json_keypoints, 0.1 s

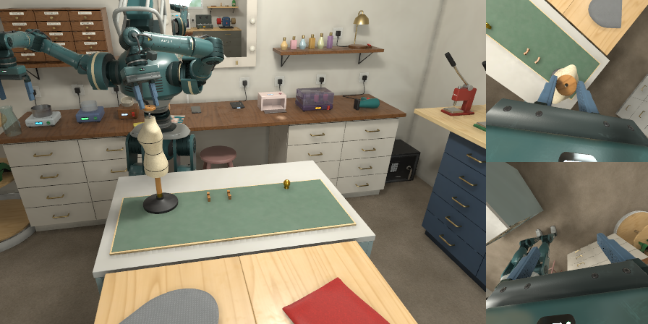R 343 -439 346, 0 0 -100, 0 -100 0, 110. L 553 180 400, 30 27 -92, 68 -74 1, 38. Base. Camera 1579 573 730, -89 -7 -45, -9 100 0
{"right": {"points": [342.9, -439.3, 466.4, 342.9, -374.2, 346.4, 342.9, -504.2, 346.4]}, "left": {"points": [516.7, 148.0, 509.5, 572.3, 158.8, 399.8, 533.1, 201.4, 399.4]}, "base": [0.0, 0.0, 0.000]}

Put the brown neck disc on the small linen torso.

{"right": {"points": [342.9, -439.1, 466.2, 342.9, -374.1, 346.2, 342.9, -504.1, 346.2]}, "left": {"points": [513.6, 144.6, 506.5, 566.5, 158.1, 396.7, 532.3, 195.1, 396.4]}, "base": [0.0, 0.1, 0.000]}
